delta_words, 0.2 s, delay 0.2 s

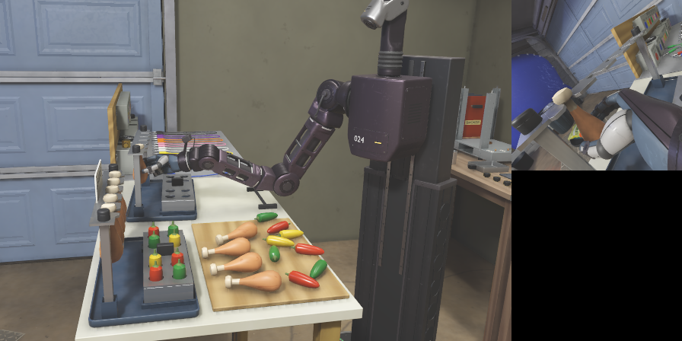R -332 393 1423, -81 26 -53, -54 3 84, 40, tips 12 12 104, 20 63 105, 5 67 105, -9 36 47, -18 35 43. Base. Camera 535, 1 27 96, 100 -2 0

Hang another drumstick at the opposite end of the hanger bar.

R right 1 open 8t500496500i500506500m500503500r500498506l500498505
